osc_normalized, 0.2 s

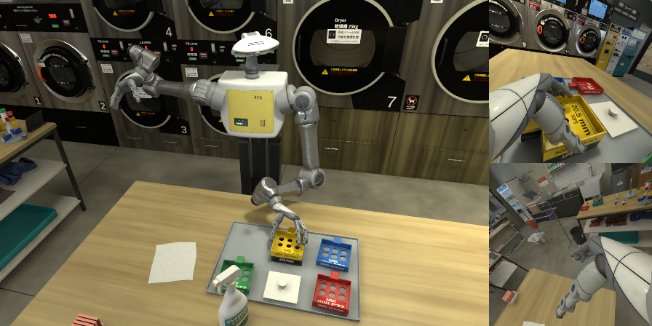R 298 -522 1273, 79 23 -58, 11 -97 -23, 104, tips 9 -10 133, 25 112 135, 7 113 135, -11 113 131. L 596 224 855, 75 1 -67, -9 -99 -12, 100, tips 9 9 133, 24 -100 138, 8 -115 135, -12 -121 128. Base. Camera 1604 310 1876, -82 -19 -55, -20 98 -4

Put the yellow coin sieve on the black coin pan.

[0.000, 0.000, 0.000, 0.000, 0.000, 0.000, -1.00, 0.000, 0.000, 0.000, 0.000, 0.000, 0.000, 0.000, 0.000, 0.000, 0.000, 0.000, 0.000, 0.004, 0.013, -0.004, 0.000, 0.000, 0.000, -0.94, 0.031, 0.051, 0.000, 0.000, 0.000, 0.000, 0.000, -0.044, -0.003, -0.012, -0.048, -0.019, 0.000, 0.000, 0.000]
